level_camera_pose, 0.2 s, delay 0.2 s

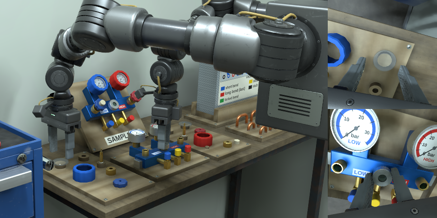R 22 546 1461, 0 100 0, 29 0 96, 31. L -253 547 1372, 0 100 0, -74 0 67, 58. Base. Camera 595, 1 29 96, 100 -4 0
R506636615500600500529500596031 L437637593500600500426500567058 B500500500

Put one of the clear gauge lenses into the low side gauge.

R506636615500600500594500535022
